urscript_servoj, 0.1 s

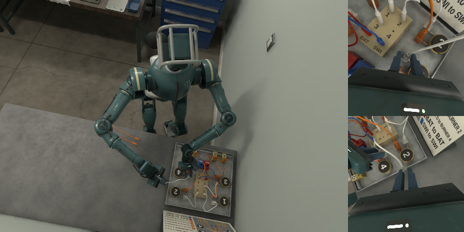R joints 88 44 -92 84 98 -53 -16, 602 -160 941, 35 45 -82, 79 -61 0, 11. L joints 85 10 -107 81 48 -66 88, 591 7 845, 60 3 -80, 4 -100 0, 25. Torso joints 364. Base. Camera 727 -292 2203, -37 20 -91, 23 96 12
servoj([1.5389, 0.7684, -1.6102, 1.4595, 1.7133, -0.9176, -0.2758]) # right
rq_move(230) # right
servoj([1.4767, 0.1794, -1.8589, 1.4066, 0.8411, -1.1543, 1.5438]) # left
rq_move(197) # left
set_torso([0.364])
set_base([0.000, 0.000, 0.0000])

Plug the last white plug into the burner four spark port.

rq_move(255) # right
servoj([1.4883, 0.1866, -1.8516, 1.4381, 0.8445, -1.1763, 1.5533]) # left
